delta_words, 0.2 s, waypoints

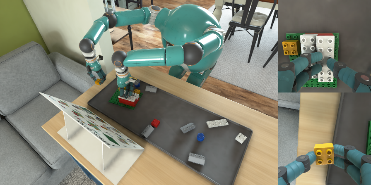R -302 702 786, 0 100 0, 90 0 -44, 25, tips 0 -22 145, 12 20 146, -12 21 145. L -121 694 652, 1 100 2, -47 2 -88, 7, tips 0 12 146, 12 -12 147, -12 -12 147. Base. Camera 775, -6 72 69, 100 8 0

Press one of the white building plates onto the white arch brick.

R right 0 close 15t500531485i500474488m500477491 L down 2 close 7t500487494i500510496m500511495 B500500500
